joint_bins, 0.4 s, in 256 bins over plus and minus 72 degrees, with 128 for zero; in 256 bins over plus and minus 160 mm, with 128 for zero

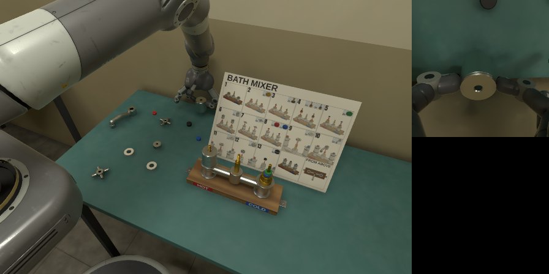R joints 16 72 33 69 -53 47 -83, 776 53 64, 15 9 -98, -9 99 8, 41, tips 0 -36 158, 30 98 175, 0 29 160, -30 99 175. Torso joints 907. Camera 72 -367 661, 62 34 -70, 49 -87 1

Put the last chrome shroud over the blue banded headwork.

129 105 121 163 132 111 167 44 128 128 128 128 128 128 128 128 128 128 126 128 128
